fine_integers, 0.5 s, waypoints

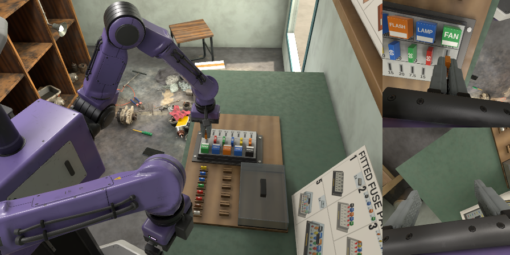R 489 3 293, 0 0 -100, 0 100 0, 94. L 314 492 94, -1 0 -100, -95 -31 1, 8. Base. Camera 701 -223 905, -39 61 -69, 88 47 -7
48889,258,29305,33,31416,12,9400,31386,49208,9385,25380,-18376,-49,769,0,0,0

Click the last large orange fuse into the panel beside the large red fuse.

48925,219,29283,34,31420,15,9400,31359,49183,7329,25529,-18314,-42,0,19,-1,-1
